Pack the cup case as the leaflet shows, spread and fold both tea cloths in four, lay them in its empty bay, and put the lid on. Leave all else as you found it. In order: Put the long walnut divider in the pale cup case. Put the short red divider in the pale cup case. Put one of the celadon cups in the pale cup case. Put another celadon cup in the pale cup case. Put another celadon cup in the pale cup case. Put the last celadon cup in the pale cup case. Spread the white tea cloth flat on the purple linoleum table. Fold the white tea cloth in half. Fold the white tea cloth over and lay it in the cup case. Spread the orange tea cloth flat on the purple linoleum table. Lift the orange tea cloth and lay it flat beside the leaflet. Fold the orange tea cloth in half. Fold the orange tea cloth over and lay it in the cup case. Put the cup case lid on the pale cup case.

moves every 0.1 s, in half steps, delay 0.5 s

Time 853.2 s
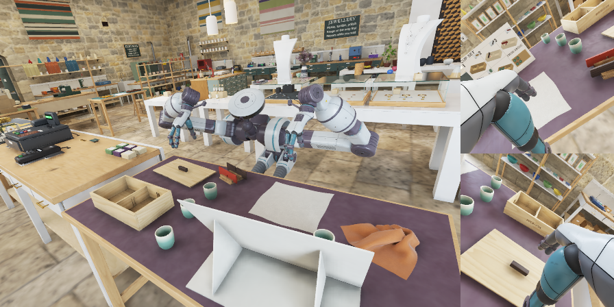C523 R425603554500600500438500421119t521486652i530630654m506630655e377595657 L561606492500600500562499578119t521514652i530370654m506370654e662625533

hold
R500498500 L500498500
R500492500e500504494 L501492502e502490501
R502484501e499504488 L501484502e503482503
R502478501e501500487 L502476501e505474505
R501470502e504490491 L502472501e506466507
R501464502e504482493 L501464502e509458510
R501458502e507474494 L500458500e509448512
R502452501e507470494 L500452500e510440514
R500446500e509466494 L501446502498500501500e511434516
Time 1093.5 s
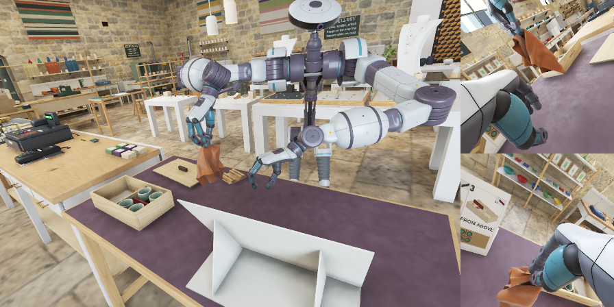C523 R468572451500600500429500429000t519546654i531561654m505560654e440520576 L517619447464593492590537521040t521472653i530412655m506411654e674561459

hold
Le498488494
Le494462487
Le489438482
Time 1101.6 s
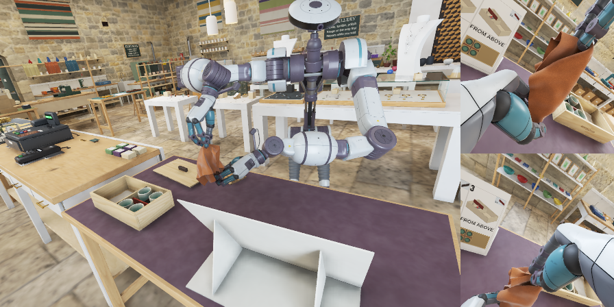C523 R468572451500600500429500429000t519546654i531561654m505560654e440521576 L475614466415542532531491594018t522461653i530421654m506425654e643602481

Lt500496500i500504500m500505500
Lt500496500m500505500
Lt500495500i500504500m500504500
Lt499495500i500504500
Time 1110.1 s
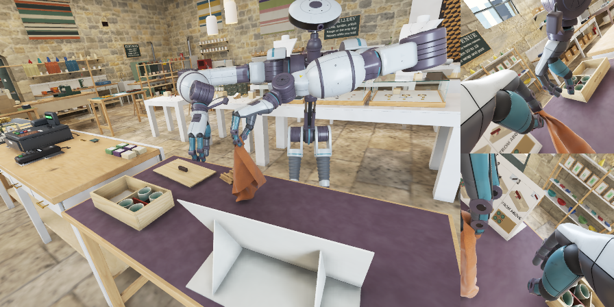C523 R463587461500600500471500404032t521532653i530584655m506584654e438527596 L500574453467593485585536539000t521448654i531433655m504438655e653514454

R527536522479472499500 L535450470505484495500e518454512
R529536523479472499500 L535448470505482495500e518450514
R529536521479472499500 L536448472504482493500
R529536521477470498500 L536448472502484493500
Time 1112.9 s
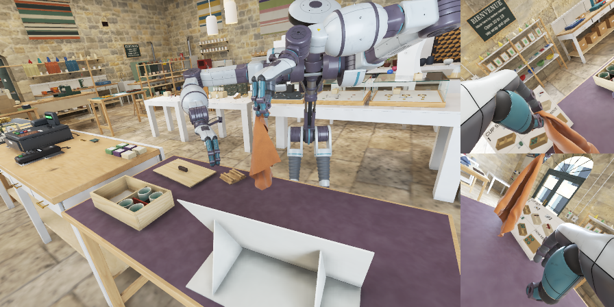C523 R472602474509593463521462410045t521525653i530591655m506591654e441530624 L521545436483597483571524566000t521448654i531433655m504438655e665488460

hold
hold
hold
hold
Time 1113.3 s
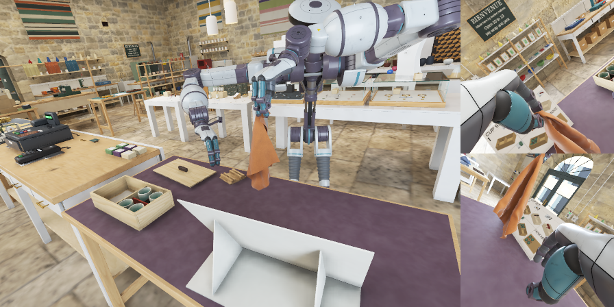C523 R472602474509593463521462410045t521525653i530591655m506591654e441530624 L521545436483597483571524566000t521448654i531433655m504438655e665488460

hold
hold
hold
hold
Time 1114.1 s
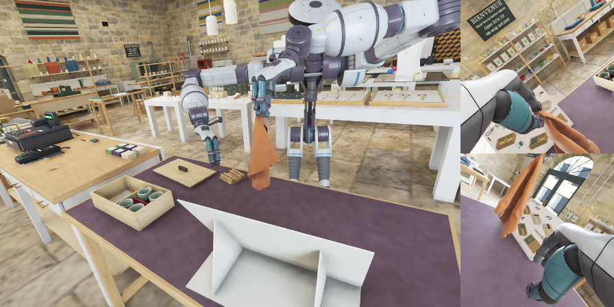C523 R472602474509593463521462410045t521525653i530591655m506591654e441530624 L521545436483597483571524566000t521448654i531433655m504438655e665488460

hold
hold
hold
hold
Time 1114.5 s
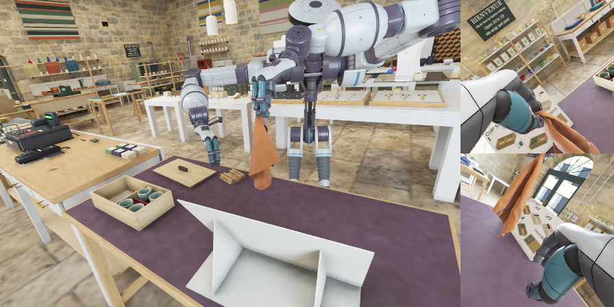C523 R472602474509593463521462410045t521525653i530591655m506591654e441530624 L521545436483597483571524566000t521448654i531433655m504438655e665488460

hold
hold
hold
hold
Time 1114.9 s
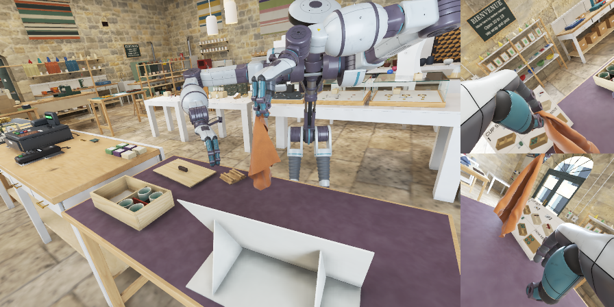C523 R472602474509593463521462410045t521525653i530591655m506591654e441530624 L521545436483597483571524566000t521448654i531433655m504438655e665488460

hold
hold
hold
hold
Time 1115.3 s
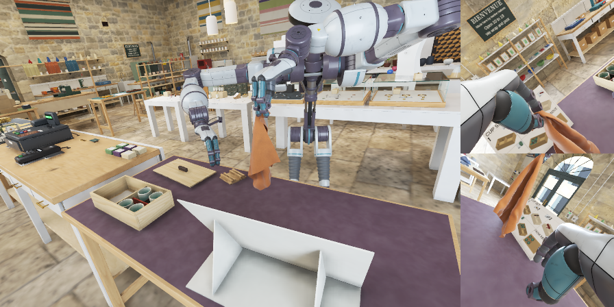C523 R472602474509593463521462410045t521525653i530591655m506591654e441530624 L521545436483597483571524566000t521448654i531433655m504438655e665488460

hold
hold
hold
hold
hold
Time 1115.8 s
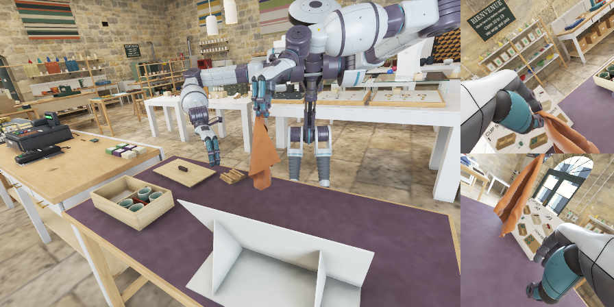C523 R472602474509593463521462410045t521525653i530591655m506591654e441530624 L521545436483597483571524566000t521448654i531433655m504438655e665488460

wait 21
L500500500502514499500
L499500498501530498500e520508499
L503500495501538498500
L503498495499540498500
L501498498501540498500
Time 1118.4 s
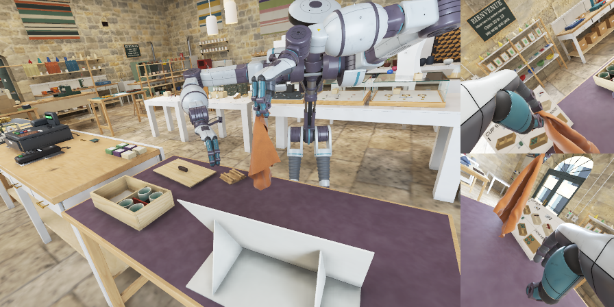C523 R472602474509593463521462410045t521525653i530591655m506591654e441530624 L521545436483597483571524566000t521448654i531433655m504438655e665488460

L499500498501540498500
L499500498501540498500e508532492
L501500496501540498500
L501498496501540498500
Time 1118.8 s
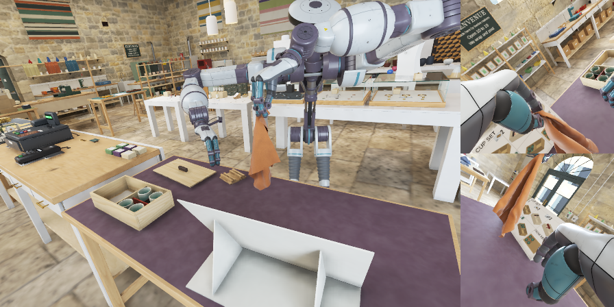C523 R472602474509593463521462410045t521525653i530591655m506591654e441530624 L521545436481597487583523551000t521448654i531433655m504438655e668489459

L501502498501540498500
L499502498501540496500
L499500498501538496500e472544489
L498500499501540498500
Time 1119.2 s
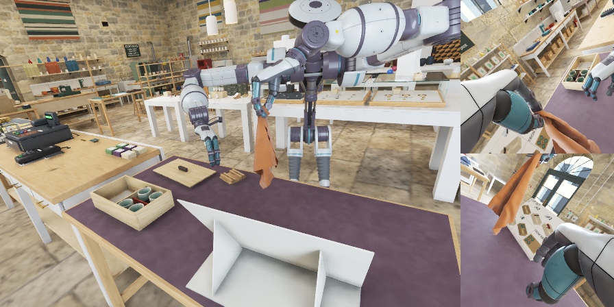C523 R472602475509593463521462410045t521525653i530591655m506591654e441530624 L521545436481598492595521525000t521448654i531433655m504438655e670495458

R501500502 L498500499501540498500
L499502498501540496500
L499500498501538496500e451520497
L498500499501538496500
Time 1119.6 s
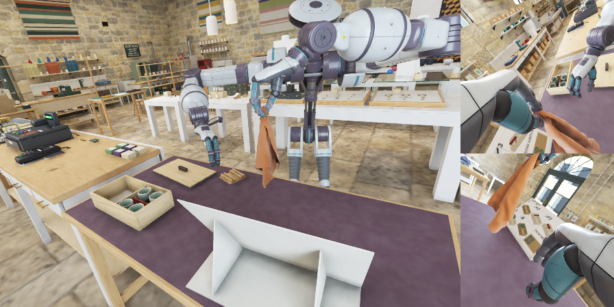C523 R472602474509593464521463410045t521525653i530591655m506591654e441530624 L521545436482598498598518498000t521448654i531433655m504438655e668506455

L498500499501540496500
L498502501501540496500
L498500499501536496500
L498500499499522496500
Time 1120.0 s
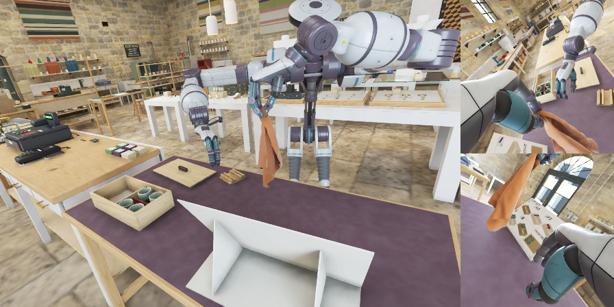C523 R472602475509593463521462410045t521525653i530591655m506591654e441530624 L521545436483599503594517471000t521448654i531434655m504438655e661514454

L500500500499510496500
Le494490502
hold
L500500500
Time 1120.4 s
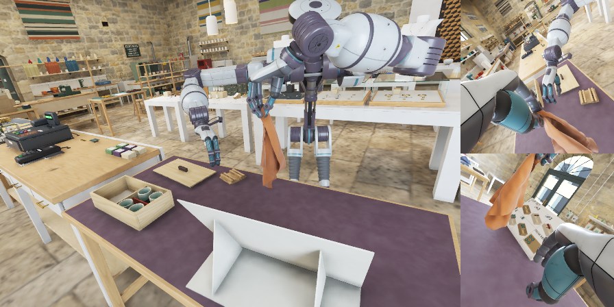C523 R472602475509593464521463410045t521525653i530591655m506591654e441530624 L521545436486599508583516446000t521448654i531434655m504438655e650518454

hold
hold
L498500499
L499502498
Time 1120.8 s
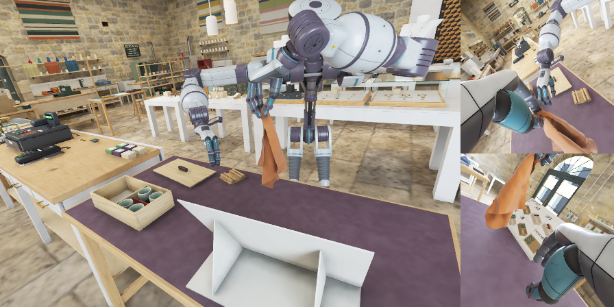C523 R472602475509593463521462410045t521525653i530591655m506591654e441530624 L521545436489599508579514440000t521448654i531434655m504438655e645518454

hold
hold
hold
hold
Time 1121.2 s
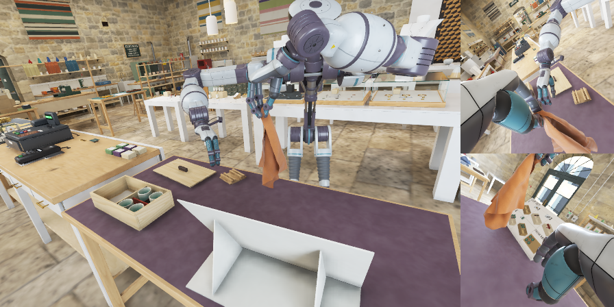C523 R472602475509593463521462410045t521525653i530591655m506591654e441530624 L521545435489599508579514440000t521448654i531434655m504438655e645518454

hold
hold
hold
hold
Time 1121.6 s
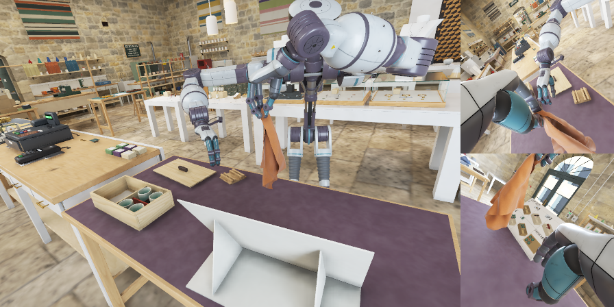C523 R472602475509593463521462410045t521525653i530591655m506591654e441530624 L521545435489599508579514440000t521448654i531434655m504438655e645518454

hold
hold
hold
hold
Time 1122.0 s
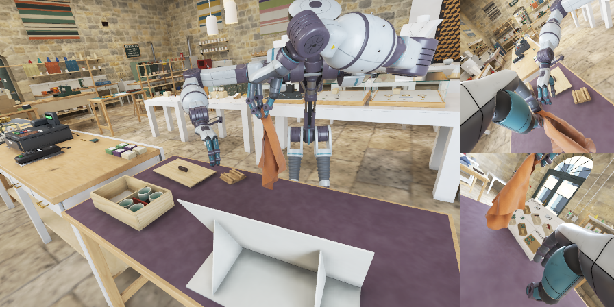C523 R472602475509593463521462410045t521525653i530591655m506591654e441530624 L521545435489599508579514440000t521448654i531434655m504438655e645518454

hold
hold
hold
hold
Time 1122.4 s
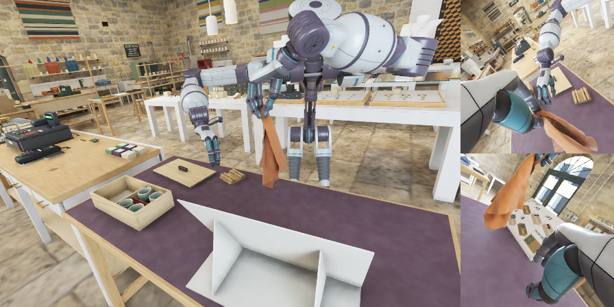C523 R472602475509593463521462410045t521525653i530591655m506591654e441530624 L521545435489599508579514440000t521448654i531434655m504438655e645518454

hold
hold
hold
hold
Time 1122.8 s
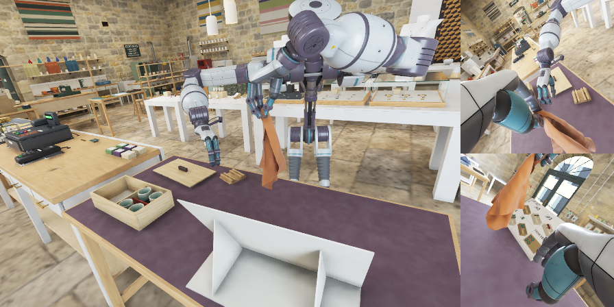C523 R472602475509593463521462410045t521525653i530591655m506591654e441530624 L521545435489599508579514440000t521448654i531434655m504438655e645518454

hold
hold
hold
hold
hold
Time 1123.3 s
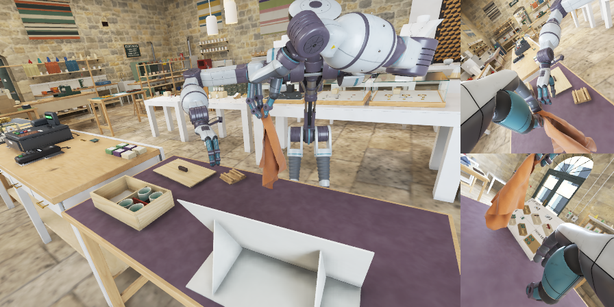C523 R472602475509593463521462410045t521525653i530591655m506591654e441530624 L521545435489599508579514440000t521448654i531434655m504438655e645518454

hold
hold
hold
hold
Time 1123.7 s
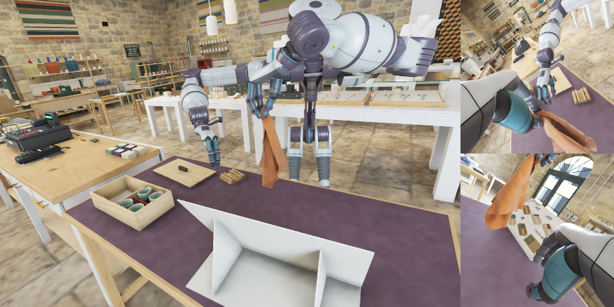C523 R472602475509593463521462410045t521525653i530591655m506591654e441530624 L521545435489599508579514440000t521448654i531434655m504438655e645518454

hold
hold
hold
hold
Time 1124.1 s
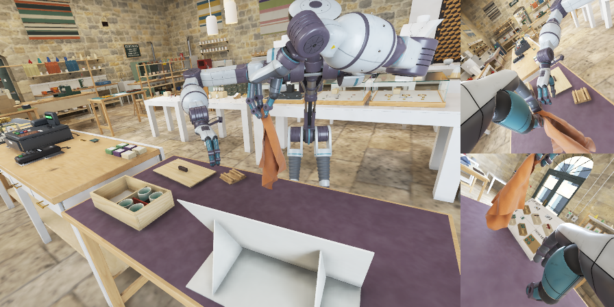C523 R472602475509593463521462410045t521525653i530591655m506591654e441530624 L521545435489599508579514440000t521448654i531434655m504438655e645518454

hold
R500490485507498494500t500498500i500502500m500502500 L499500511500508500500
R501478473511494487500 L498500521500516500500
R502470462514490482500 L495500526500522500500
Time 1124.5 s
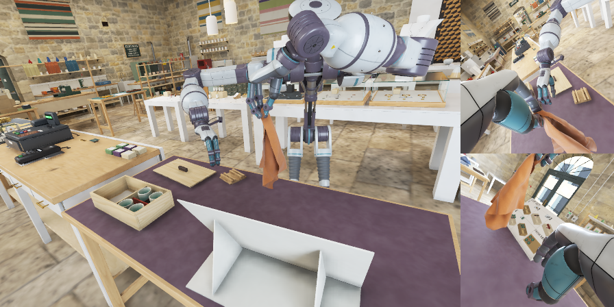C523 R472602475509593463521462410045t521525653i530591655m506591654e441530624 L521545435489599508579514440000t521448654i531434655m504438655e645518454

R500466456516488477500 L495502528500526500500
R501460450518486474500 L495500535500530500500e468498505
R502458448519486472500 L496500538499532498500e466496505
R506460446519486472500e495494414 L496498538499532498500e462496506
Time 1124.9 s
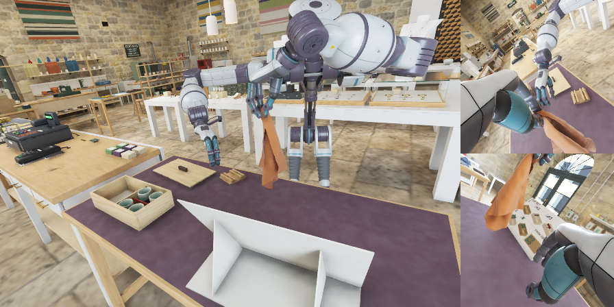C523 R472601473511593466521464409047t521525653i530591655m506592654e440530623 L521545437489599509577514437000t521448654i531434655m504438655e645518454

R511462449520486474500 L496502538501532498500e463502508
R513458451520486474500 L495498535502530499500
R523468456522486473500 L498500523502520499500
R534470458521486471500
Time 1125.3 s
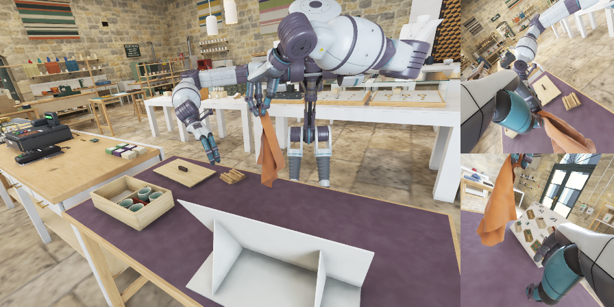C523 R473594465529593478524471407049t521524653i530592655m506593654e439530612 L520545443490599510564514424000t521448654i531434655m504438655e640519455

R547468460520486474500
R558470463520486474500
R565474466520486474500
R566478469521486471500
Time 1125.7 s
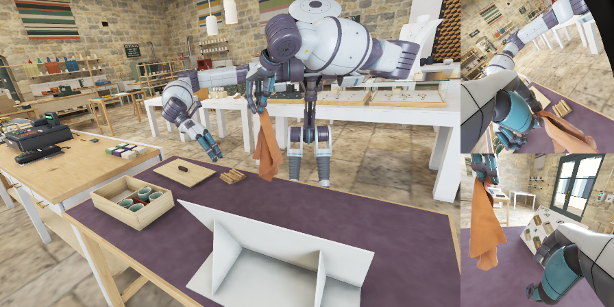C523 R476586455549587495528479406049t521524653i530592655m506593654e438529595 L520545451493599512546514412000t521448654i531434655m504438655e633519457

R569478471521486471500e521528426
R565480472518486474500e523538432
R543490482512492484500e516532458
R517496493
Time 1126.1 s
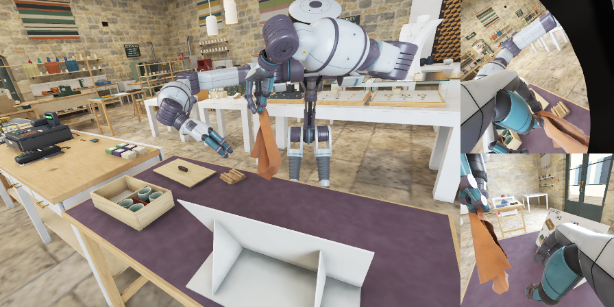C523 R486579448564576512534486407049t521524653i530592655m506593654e440530578 L520545451493599513545514412000t521448654i531434655m504438655e632519457

hold
hold
hold
hold
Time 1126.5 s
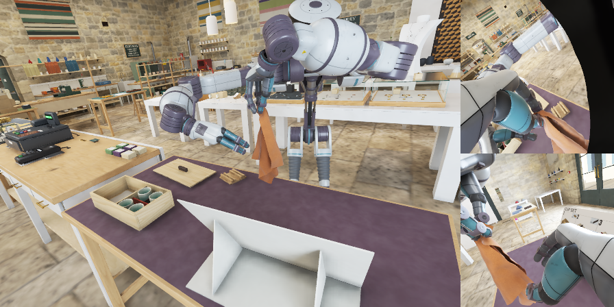C523 R500574442575560528541491409049t521524653i530592655m506593654e444535563 L520545451494599513545514412000t521448654i531434655m504438655e631519457

L501502498
hold
R500502500
hold
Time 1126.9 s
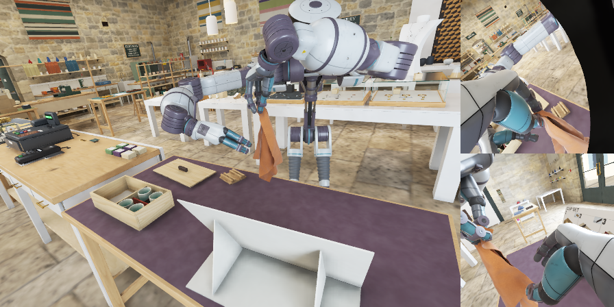C523 R501574442575559529541492409049t521524653i530592655m506593654e444537561 L520545452494599513545514412000t521448654i531434655m504438655e632519457

hold
hold
hold
hold
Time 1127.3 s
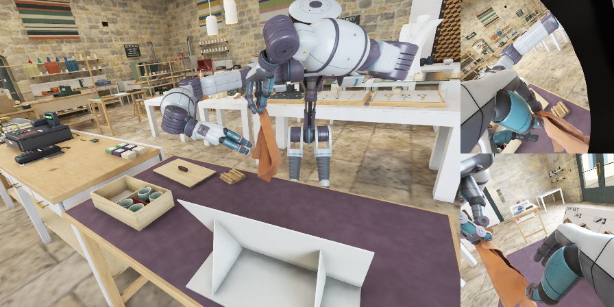C523 R501574442575559529541492409049t521524653i530592655m506593654e444537561 L520545451494599513545514412000t521448654i531434655m504438655e632519457

hold
hold
hold
hold
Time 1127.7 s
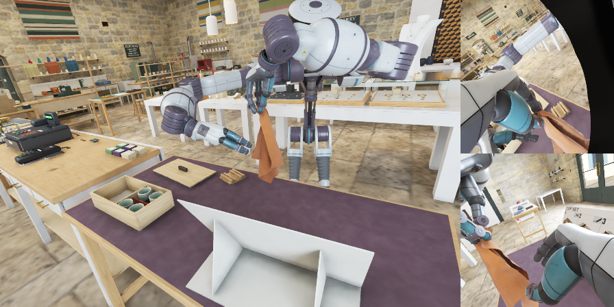C523 R501574442575559529541492409049t521524653i530592655m506593654e444537561 L520545451494599513545514412000t521448654i531434655m504438655e632519457

hold
hold
hold
hold
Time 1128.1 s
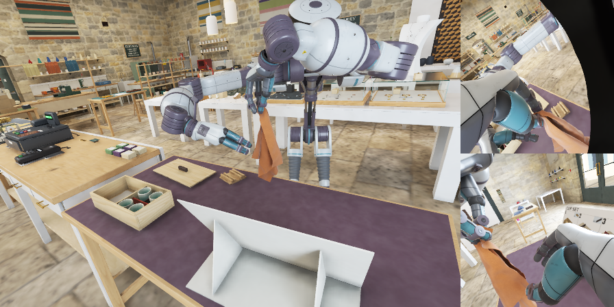C523 R501574442575559529541492409049t521524653i530592655m506593654e444537561 L520545451494599513545514412000t521448654i531434655m504438655e632519457

hold
hold
hold
hold
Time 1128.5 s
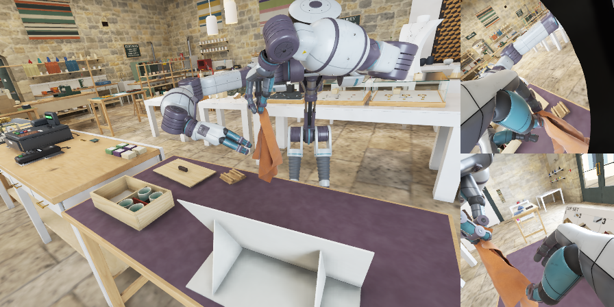C523 R501574442575559529541492409049t521524653i530592655m506593654e444537561 L520545451494599513545514412000t521448654i531434655m504438655e632519457

hold
hold
hold
hold
